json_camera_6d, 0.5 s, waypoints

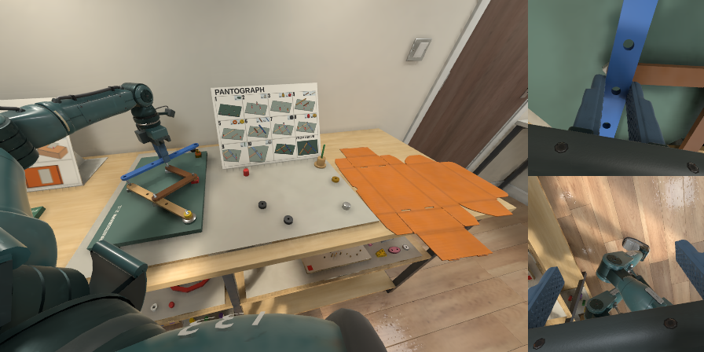R 482 282 152, 0 78 63, 17 62 -77, 110. L -356 -66 628, 1 78 63, 79 38 -48, 22. Base. Camera 427, 0 -78 -63
{"right": {"position": [0.482, 0.282, 0.152], "rotation": [0.986, -0.104, 0.132, 0.168, 0.618, -0.768], "gripper": 0.110}, "left": {"position": [-0.356, -0.066, 0.628], "rotation": [0.615, -0.501, 0.610, 0.789, 0.385, -0.479], "gripper": 0.022}, "base": [0.000, 0.000, 0.000]}

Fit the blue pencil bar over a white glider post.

{"right": {"position": [0.482, 0.282, 0.152], "rotation": [0.986, -0.104, 0.132, 0.169, 0.618, -0.768], "gripper": 0.110}, "left": {"position": [-0.356, -0.055, 0.637], "rotation": [0.608, -0.503, 0.614, 0.794, 0.380, -0.474], "gripper": 0.012}, "base": [0.000, 0.000, 0.000]}
